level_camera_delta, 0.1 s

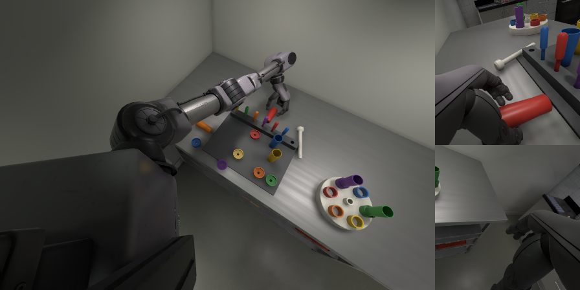R 380 390 -393, 0 100 0, 99 0 15, 96, tips 15 -12 123, 26 105 124, 5 106 125, -16 106 122, -40 102 103. L 295 641 481, -23 91 -33, -82 0 57, 47, tips 15 -16 125, 23 -78 126, 5 -78 125, -11 -40 66, -27 -38 59. Base. Head 81 66. Camera 1530, 0 91 41, 100 0 0

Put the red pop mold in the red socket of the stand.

R500500500 L500505499500500500492t500496500i499506500m500505500r500500500l500500500 B500500500
